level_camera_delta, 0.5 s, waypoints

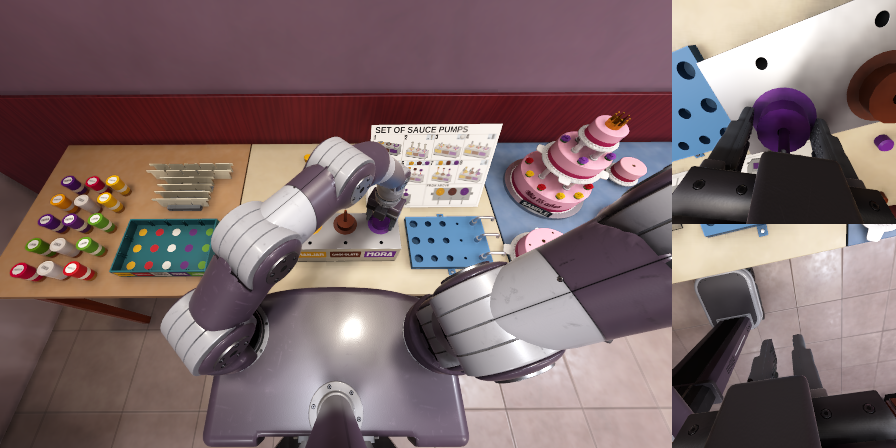R 412 563 133, 0 100 0, 100 0 0, 21. L 139 746 409, 0 100 -1, -87 0 49, 65. Base. Head 0 62. Camera 881, 0 88 47, 100 0 0

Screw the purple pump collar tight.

R500500500500500499500 L500500500500430500500 B500501500
